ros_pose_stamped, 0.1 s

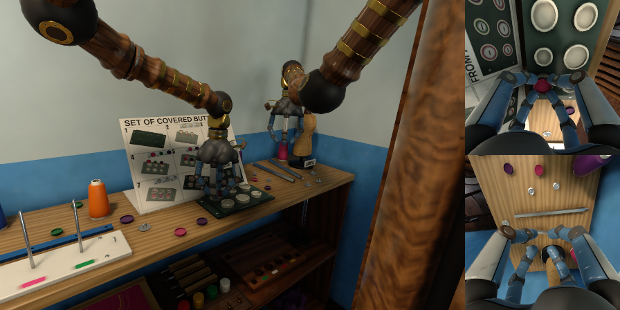R 702 -400 160, 0 0 -100, 75 -66 0, 36, tips 0 -28 179, 28 0 179, 0 28 179, -28 0 179. L 578 -29 41, 0 0 -100, -56 -83 0, 35, tips 0 28 179, 28 0 179, 0 -27 179, -26 0 179. Base. Camera -100 281 392, 84 -45 -29, -46 -89 4
right_pose: {position: {x: 0.7020, y: -0.3999, z: 0.1596}, orientation: {x: -0.910, y: -0.415, z: 0.000, w: 0.000}}
right_gripper: {position: 0.0364}
right_thumb: {thumb_x: 0.0000, thumb_y: -0.0279, thumb_z: 0.1791}
right_index: {index_x: 0.0282, index_y: -0.0002, index_z: 0.1789}
right_middle: {middle_x: 0.0000, middle_y: 0.0281, middle_z: 0.1788}
right_ring: {ring_x: -0.0277, ring_y: -0.0001, ring_z: 0.1790}
left_pose: {position: {x: 0.5781, y: -0.0291, z: 0.0409}, orientation: {x: -0.956, y: 0.292, z: 0.000, w: 0.000}}
left_gripper: {position: 0.0345}
left_thumb: {thumb_x: 0.0000, thumb_y: 0.0276, thumb_z: 0.1785}
left_index: {index_x: 0.0275, index_y: -0.0001, index_z: 0.1785}
left_middle: {middle_x: 0.0000, middle_y: -0.0266, middle_z: 0.1786}
left_ring: {ring_x: -0.0264, ring_y: -0.0001, ring_z: 0.1786}
base: {forward: 0.0000, left: 0.0000, turn_left: 0.000}

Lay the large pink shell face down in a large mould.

right_pose: {position: {x: 0.7020, y: -0.4000, z: 0.1594}, orientation: {x: -0.910, y: -0.415, z: -0.001, w: 0.001}}
right_gripper: {position: 0.0368}
right_thumb: {thumb_x: 0.0000, thumb_y: -0.0283, thumb_z: 0.1795}
right_index: {index_x: 0.0285, index_y: -0.0002, index_z: 0.1790}
right_middle: {middle_x: 0.0000, middle_y: 0.0284, middle_z: 0.1789}
right_ring: {ring_x: -0.0281, ring_y: -0.0001, ring_z: 0.1791}
left_pose: {position: {x: 0.5781, y: -0.0291, z: 0.0406}, orientation: {x: -0.956, y: 0.292, z: 0.000, w: 0.001}}
left_gripper: {position: 0.0198}
left_thumb: {thumb_x: 0.0000, thumb_y: 0.0266, thumb_z: 0.1775}
left_index: {index_x: 0.0256, index_y: -0.0001, index_z: 0.1775}
left_middle: {middle_x: 0.0000, middle_y: -0.0246, middle_z: 0.1776}
left_ring: {ring_x: -0.0254, ring_y: -0.0002, ring_z: 0.1776}
